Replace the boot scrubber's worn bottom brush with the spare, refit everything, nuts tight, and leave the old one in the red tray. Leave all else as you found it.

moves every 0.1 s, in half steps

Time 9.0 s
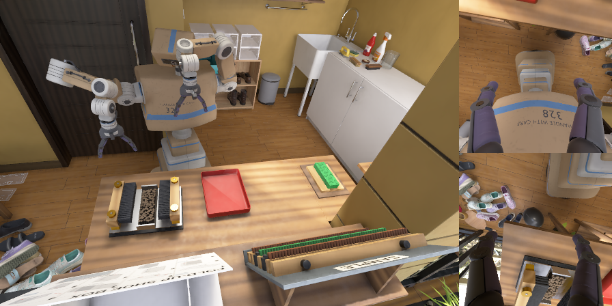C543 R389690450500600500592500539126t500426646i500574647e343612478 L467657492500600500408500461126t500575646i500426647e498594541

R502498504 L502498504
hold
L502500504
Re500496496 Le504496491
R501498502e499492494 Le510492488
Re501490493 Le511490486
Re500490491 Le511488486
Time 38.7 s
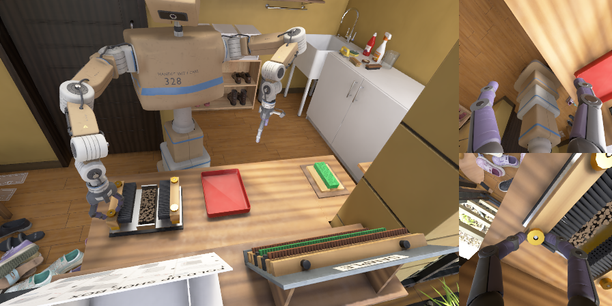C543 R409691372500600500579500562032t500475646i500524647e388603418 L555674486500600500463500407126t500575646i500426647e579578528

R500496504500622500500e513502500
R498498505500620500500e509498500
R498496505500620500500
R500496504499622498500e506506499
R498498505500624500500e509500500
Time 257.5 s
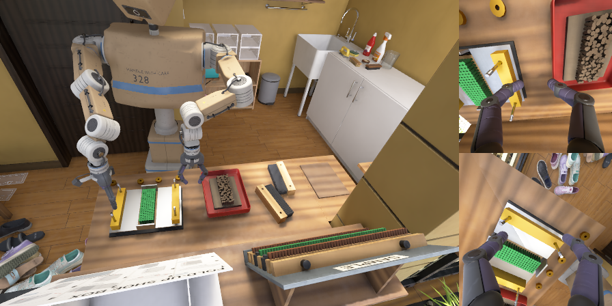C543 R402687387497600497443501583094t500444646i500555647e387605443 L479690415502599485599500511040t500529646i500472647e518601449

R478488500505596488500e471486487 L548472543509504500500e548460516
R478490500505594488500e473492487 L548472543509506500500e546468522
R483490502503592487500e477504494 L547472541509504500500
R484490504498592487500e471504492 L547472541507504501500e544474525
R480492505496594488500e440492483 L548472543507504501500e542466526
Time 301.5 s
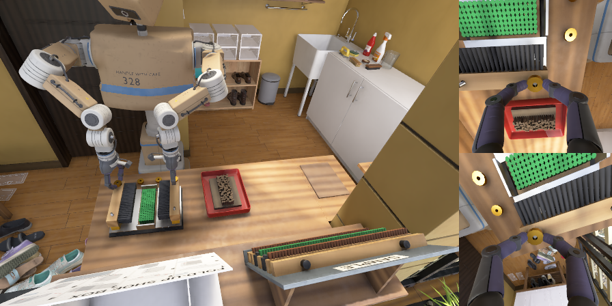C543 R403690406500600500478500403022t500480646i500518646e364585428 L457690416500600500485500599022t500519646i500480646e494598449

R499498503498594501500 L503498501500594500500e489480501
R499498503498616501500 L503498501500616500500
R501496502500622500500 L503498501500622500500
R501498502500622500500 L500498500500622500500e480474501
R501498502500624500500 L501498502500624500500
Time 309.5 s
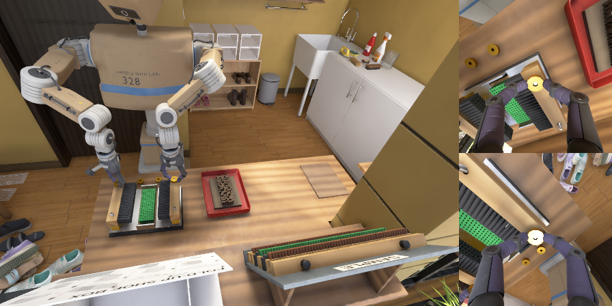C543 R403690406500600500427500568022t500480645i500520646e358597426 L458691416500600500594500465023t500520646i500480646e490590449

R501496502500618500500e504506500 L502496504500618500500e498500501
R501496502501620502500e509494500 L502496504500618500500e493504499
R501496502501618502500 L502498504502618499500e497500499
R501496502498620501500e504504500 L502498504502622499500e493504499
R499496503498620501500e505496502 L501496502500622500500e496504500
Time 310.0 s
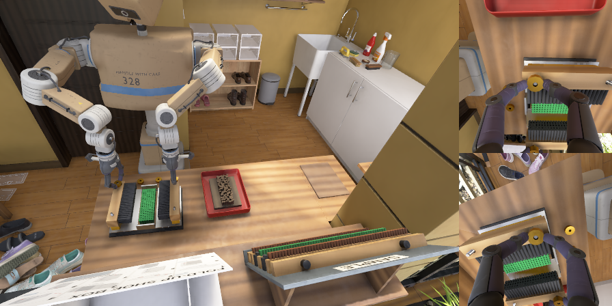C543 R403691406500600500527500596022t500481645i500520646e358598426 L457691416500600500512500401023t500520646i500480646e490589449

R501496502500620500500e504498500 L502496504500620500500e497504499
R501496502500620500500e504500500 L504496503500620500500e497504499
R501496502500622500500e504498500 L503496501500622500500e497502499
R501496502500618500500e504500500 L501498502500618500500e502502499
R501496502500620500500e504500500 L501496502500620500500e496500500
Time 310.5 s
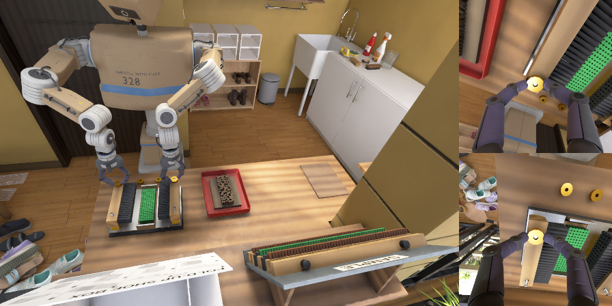C543 R403691406500600500598500519022t500481645i500520646e358598426 L457691416500600500417500444023t500520646i500480646e490590449

R501496502500618500500e504500500 L503496501500620500500e496500500
R501496502500618500500e504502500 L503498501500620500500e496500500
R501496502500618500500e504500500 L503496501500620500500e502506499
R501496502500620500500e503502501 L501496502500620500500
R501496502500620500500e502504499 L501498502500620500500
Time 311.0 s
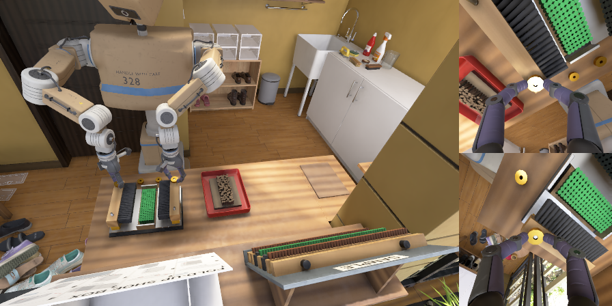C543 R403691406500600501553500415022t500480646i500519646e358598426 L458691416500600500419500558023t500520646i500480646e488588450

R501496502498612501500 L501496502500614500500
R501496502498570501500 L501496502500570500500
R500496500500526500500 L501496502500524500500
hold
hold
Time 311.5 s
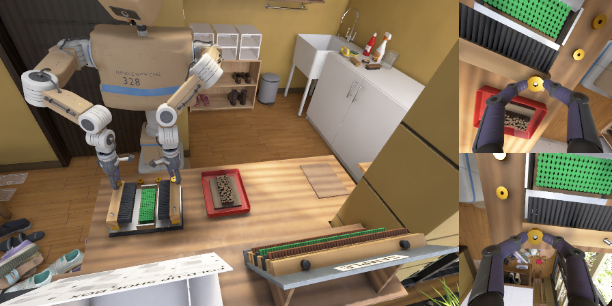C543 R403691406500600501524501403022t500480646i500519646e358600426 L458691416500600500441500580023t500520646i500481646e487586450

R499496503499496498500t500510497i500487496 Lt500490497i500514495
R499496503499494498500t500503499i500495499 L501496502500496500500t500497499i500505499
R499496503500488500500t500499500i500501500 L501496502500490500500t500501500i500499500
R499498503498478501500t500497500i500503500 L501498502500478500500t500503500i500497500
R499498503498442501500e509486500 L501498502498442501500i500497500
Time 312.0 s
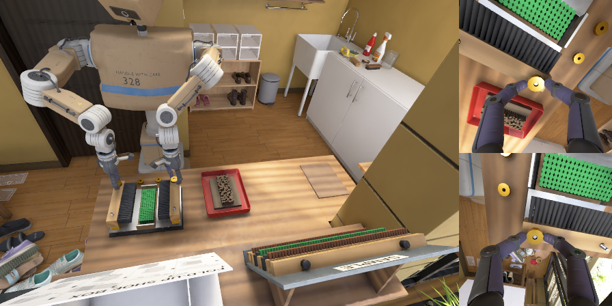C543 R403691406500600500537500407028t500477646i500521646e358600426 L458691416500600500431500572028t500523646i500478646e487586450

R499498503500402500500 L499498503498402501500
R502496504500382500500 L500498504500382500500
R500498504500380500500e516474505 L500498504500380500500
R499496503500380500500i500501500 L502496504499382498500t500501500i500499500
R499496503500380500500t500499500i500502500 L502496504500380500500
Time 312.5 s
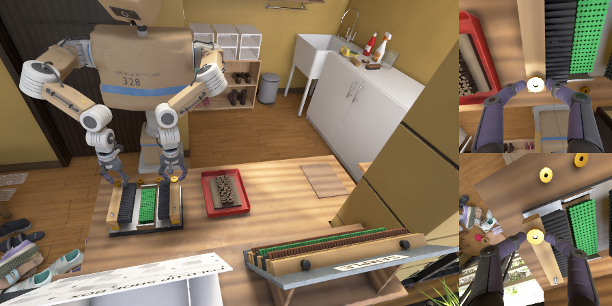C543 R403691406500600500599500488030t500476646i500523646e360593426 L458691416500600500404500474031t500524646i500477647e492593449

R499496503500378500500 L500498504500378500500
R500496504500382500500 L499498503500382500500
R499496503500380500500e510494502 L499498503499380498500
R499498503500378500500 L500498504499378498500e496512502
R499498503500380500500e504504500 L500498504500382500500e496502497
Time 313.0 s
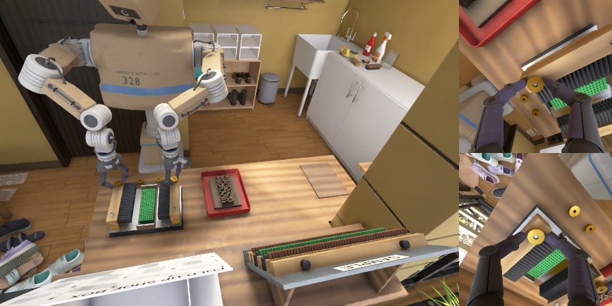C543 R403691406500600500556500583032t500475646i500524646e362589427 L458691416500600500480500402032t500525646i500476647e494598449

R500496504500380500500e502508499 L500498504500380500500e496504497
R501496502500380500500 L501496502500378500500e496500500
R501498502500378500500e506502499 L499496503499378498500e493500499
R499496503500380500500e501508497 L499496503499380498500e493498499
R497498504499380498500e497504499 L500498504498380501500e499498498
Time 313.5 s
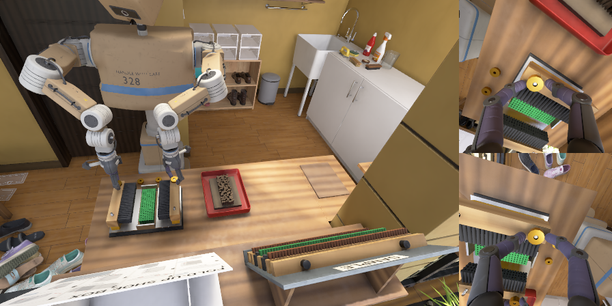C543 R403691406500600501442500581032t500475646i500524646e362589427 L458691416500600500585500447032t500525646i500476647e493598449

R499498503499380498500e503500501 L502498504498380501500
R501496502498378501500e504502500 L501496502500378500500e496504500
R502496504498380501500e504506500 L501498502500380500500e492498502
R499498503500382500500e502506499 L499496503500382500500e495502498
R499498503500378500500e504502500 L500498504500378500500e497502499
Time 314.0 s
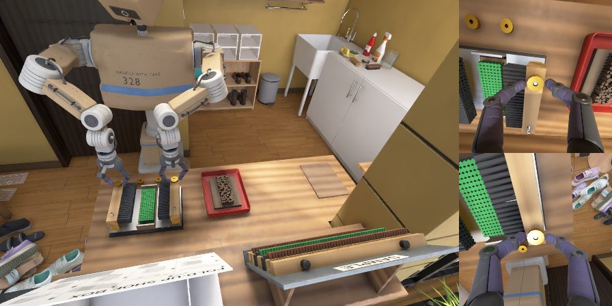C543 R403691406500600500400500494032t500475646i500524646e362589427 L458691416500600500590500543032t500525646i500476647e493598449

R499496503500380500500e504500500 L502498504500380500500e497498499
R499496503500380500500e504504500 L500496504500380500500
R499498503500382500500 L499496503498382501500e499502498
R499498503500380500500 L501498502499380498500
R500496504500386500500 L502498504499388498500
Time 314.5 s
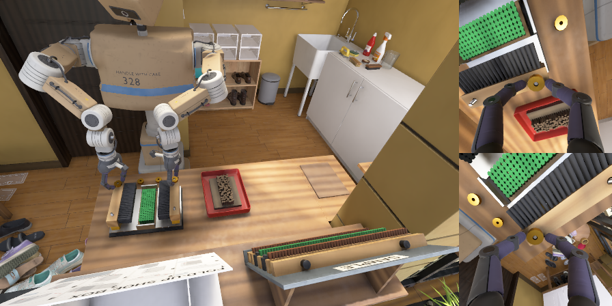C543 R403691406500600500460500408032t500475646i500524646e363587428 L458691416500600500503500600032t500525646i500476647e494599449

R499496503500428500500 L500498504500428500500
R501498502500474500500 L500498504498474501500
hold
L501498502500500500500
L501496502
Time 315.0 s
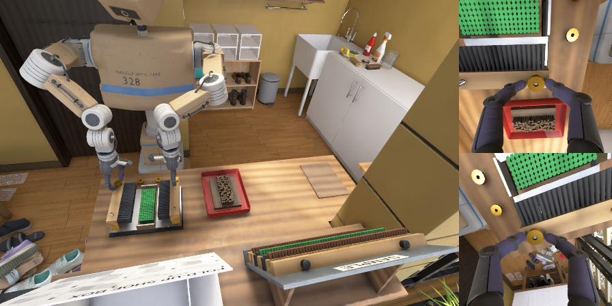C543 R403691406500600500481500402032t500475646i500524646e365585428 L458691416500600500481500598032t500525646i500476647e494601449

hold
Rt500505500i500496500 Lt500495500i500505500
R499496503500502500500
R499496503500504500500t500502500i500496500 L500498504500502500500t500498500i500505500
R499498503500506500500i500500501 L499498503500506500500t500497499i500503499
R499498503500508500500t500506498i500493498 L501498502500510500500t500492497i500510496
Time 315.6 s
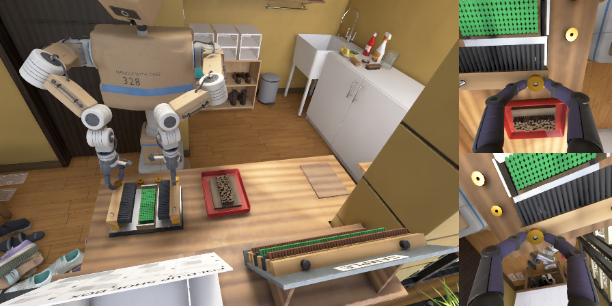C543 R403691406500600500478500402028t500477646i500522647e365585428 L458691416500600500483500599027t500522646i500479647e494601449

R499498503500514500500t500511496i500486495 L501498502500514500500t500487495i500517493
R499496503500528500500t500515495i500480492 L500498504500526500500t500486495i500519493
R499496503500562500500i500481493 L499496503500562500500t500486495
R499496503500596500500 L501496502500598500500e489476496
R499496503500614500500 L501496502500614500500
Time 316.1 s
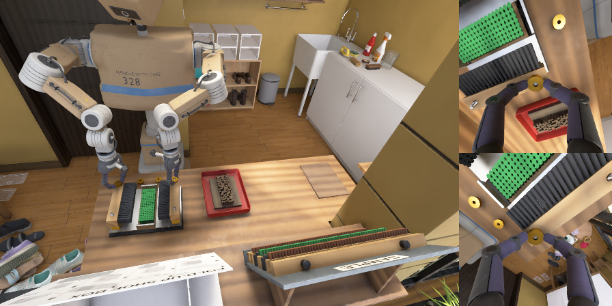C543 R403691406500600500438500422024t500479646i500520646e363588427 L458691416500600500528500596023t500521646i500481646e493598449

R499498503498620501500t500512496i500483494 L501496502500620500500
R499496503498618501500t500513496i500481493 L501496502500618500500
R499496503500620500500 L501496502500620500500e487474500
R499498503500620500500t500513495 L501496502500620500500
R499498503500620500500 L502496504500620500500
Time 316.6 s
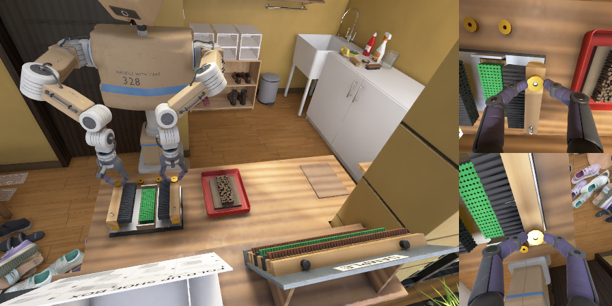C543 R403691406500600500402500521024t500479646i500520646e359595426 L458691416500600500598500518024t500520646i500480646e491592449

R501496502500618500500 L502496504500618500500
R502496504500618500500e503514501 L501498502500618500500e494496501
R502496504500618500500e505504502 L501498502500618500500e496506500
R501496502500620500500e507498501 L502496504500620500500e500508500
R501496502500620500500e507500501 L502496504500620500500e500506500
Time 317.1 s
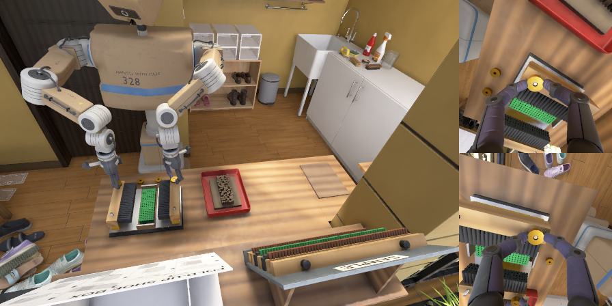C543 R403691406500600500472500596024t500480646i500521646e358598426 L458691416500600500562500421023t500520646i500480646e490590449

R501496502500620500500e504502500 L501498502500620500500
R501496502500620500500e504504500 L501498502500620500500e496500500
R501496502500622500500e507498501 L502496504500622500500e500508500
R501496502500618500500 L502496504500618500500e502508499
R501496502500620500500e504504498 L501498502500620500500
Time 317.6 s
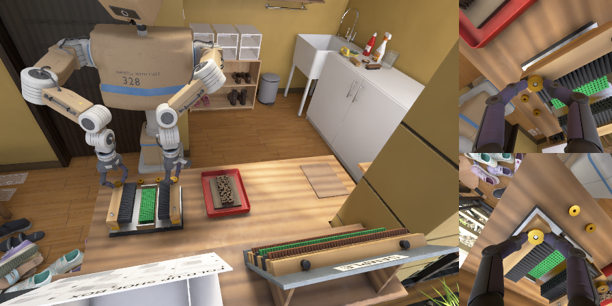C543 R403691406500600500580500560024t500480646i500521646e358599426 L457691416500600500449500414023t500520646i500480646e489589449

R501496502500618500500e507498501 L501498502500618500500e496502500
R501496502498622501500e507500501 L501496502500622500500e502506499
R501496502500620500500e504502500 L503498501500618500500e500506500
R501496502500618500500e504500500 L501496502500618500500e497500499
R500496500500620500500e505500502 L501496502500622500500e500500500
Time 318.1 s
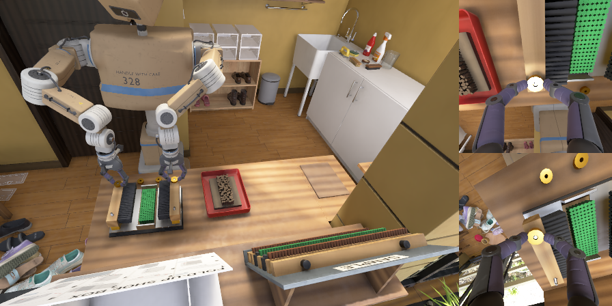C543 R403691406500600500594500466024t500479646i500520646e358598426 L457691416500600501400500496023t500520646i500480646e489590449

R500496500500620500500e503502501 L501498502500620500500
R501496502500620500500 L501496502500620500500e489492501
R500496500500614500500 L501496502500614500500
R498498501498570501500 L503498501500570500500
R499496503498528501500 L501496502500528500500
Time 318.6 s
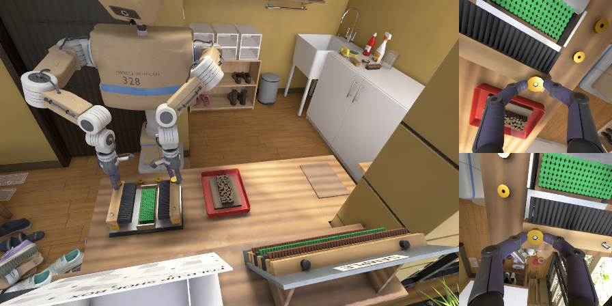C543 R403691406500600500527500404024t500479646i500520646e358601426 L458691416501600500439500579023t500520646i500481646e488587450

R499496503 L501496502
hold
Rt500510497i500486495 Lt500490497i500514495
R499496503500498500500t500503499i500495498 L501496502498496501500t500497499i500505499
R499496503500494500500t500499500i500501500 L501496502498494501500t500501500i500499500
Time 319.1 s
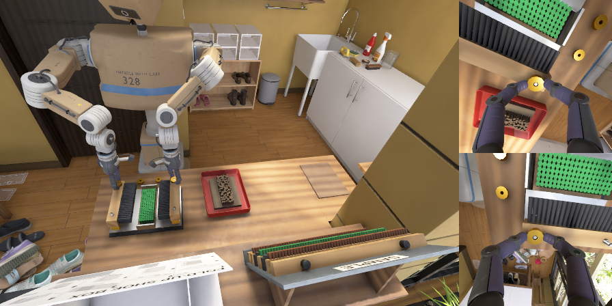C543 R403691406500600500525500403026t500478646i500520646e358601426 L458691416500600500440500580025t500522646i500480647e488587450

R499496503500490500500t500497500i500503500e506492499 L501498502500490500500t500503500i500497500
R499498503500478500500 L501498502500480500500i500497500
R499498503500442500500 L500498504500442500500
R499496503500404500500i500501500 L500498504500402500500
R502496504500384500500i500501500e513478503 L500498504500382500500i500499500
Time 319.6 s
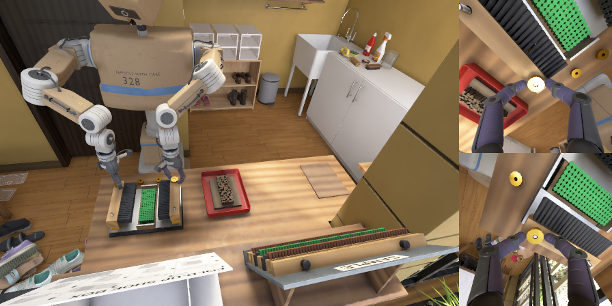C543 R402691406500600500570500429031t500475646i500523646e358598426 L458691416500600500408500539030t500524646i500477647e490590449

R502498504500382500500i500501500 L500496504500380500500i500499500
R499498503500380500500 L502496504498378501500i500499500
R499496503500378500500e513472503 L500498504500378500500i500499500
R499496503500378500500 L499498503500378500500
R499496503500380500500 L499498503499380498500
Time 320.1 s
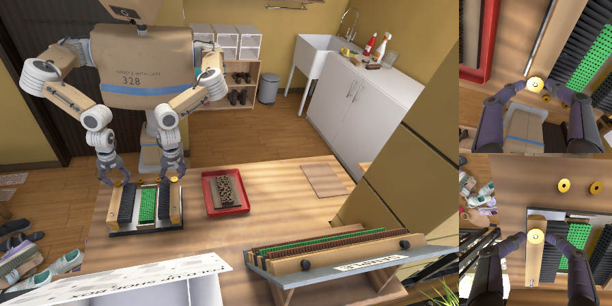C543 R403691406500600500595500531032t500475646i500524646e361591426 L458691416500600500424500435032t500524646i500476647e493597449

R500498504500380500500 L502498504499380498500t500501500e498514501
R499496503500378500500e507496501 L500498504500378500500e499506498
R499496503500380500500 L499496503500378500500e495506498
R499498503500380500500e503504501 L499496503500378500500e493502499
R501498502500382500500e499510498 L500498504499380498500e491496500
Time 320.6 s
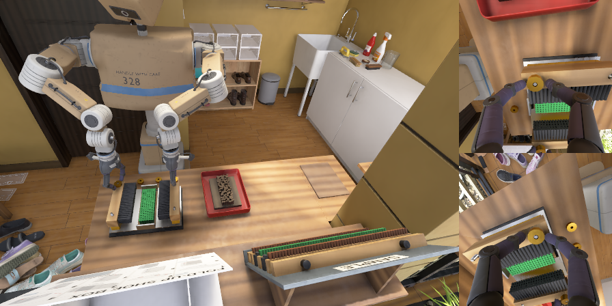C543 R403691406500600500514500599032t500475646i500524646e362588427 L458691416500600500526500404033t500525646i500476647e494599449

R499498503500380500500e499510498 L502498504499378498500e493498499
R499496503500382500500 L499496503498380501500e499504498
R500498504500380500500e504502500 L499496503498378501500e498502496
R502496504500380500500e499510498 L502498504500380500500e496504500
R499498503500382500500e499508498 L501498502500382500500e496504500
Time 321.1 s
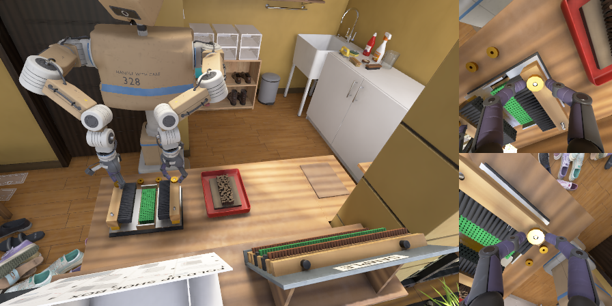C543 R403691406500600500419500558032t500475646i500524647e362589427 L458691416500600500598500480033t500525646i500476647e494599449

R498498501500380500500 L500498504500380500500e496500500
R499496503500378500500e504498500 L500496504500378500500e497500499
R501494502499378498500e499506498 L502496504500378500500e498502501
R499498503499380498500e497510499 L501498502500378500500e495504503
R499498503500380500500 L499498503500378500500e495502498
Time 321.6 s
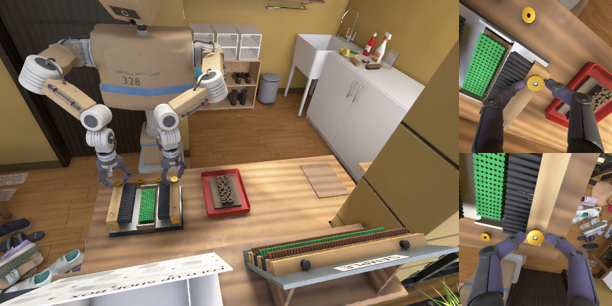C543 R403691406500600500412500453032t500475646i500524647e362589427 L458691416500600501561500579033t500525646i500476647e493599449

R499498503500380500500 L500498504497378499500
R502496504500380500500 L502496504497380499500e502518499
R500496504500390500500e512486505 L502498504500388500500
R499496503500430500500 L501498502500428500500
R498498501500472500500 L500498504500472500500
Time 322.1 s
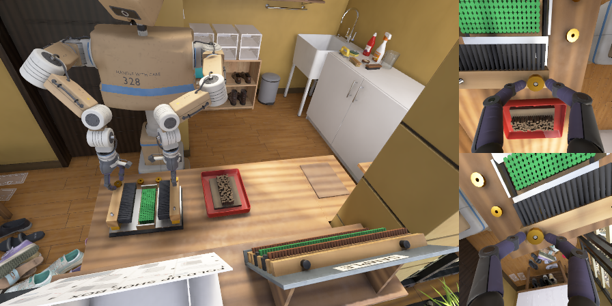C543 R403691406500600500478500402032t500475646i500524646e365585428 L458691416500600500478500598033t500525646i500476647e494602449

L499496503
hold
Rt500505500i500495500 Lt500495500i500505500
R499496503500502500500 L500498504500502500500
R499496503500504500500t500505500i500495500 L500498504500504500500t500495500i500505500
R499498503500506500500t500499500i500495500 L501496502500506500500t500499500i500501500
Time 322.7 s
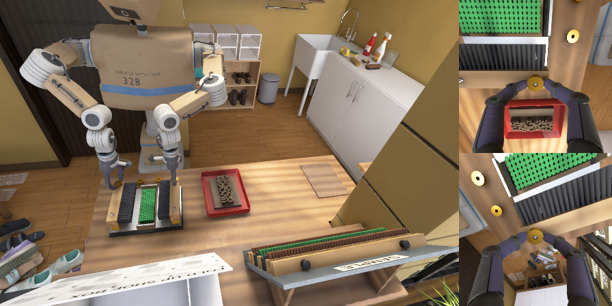C543 R403691406500600500478500402025t500478646i500520647e365585428 L458691416500600500479500598026t500521646i500479647e494602449

R499498503500508500500t500505498i500493498 L501496502500508500500t500495498i500508497
R499498503500514500500t500510496i500487495 L501498502500514500500t500490496i500515494
R501498502500528500500t500515495i500481492 L499498503500526500500t500486495i500520492
R501496502500562500500 L499496503498562501500i500518493
R499496503497598499500 L501496502498598501500i500518493e495476498
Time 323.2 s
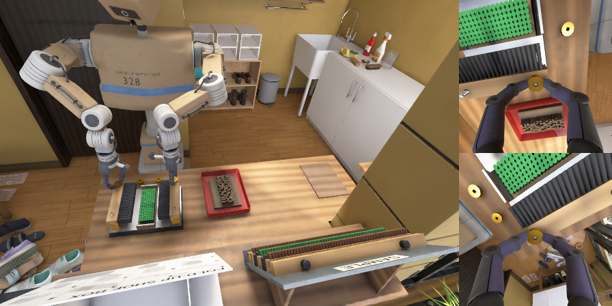C543 R403691406500600501453501412022t500480646i500519646e364586428 L458691416500600500505500600022t500520646i500481646e494601449

R499496503498614501500 L502496504500616500500
R501496502500618500500 L499496503500620500500
R501498502500618500500 L501496502500620500500
R501496502500618500500 L502496504500620500500
R501496502500620500500 L502496504500620500500e483472502
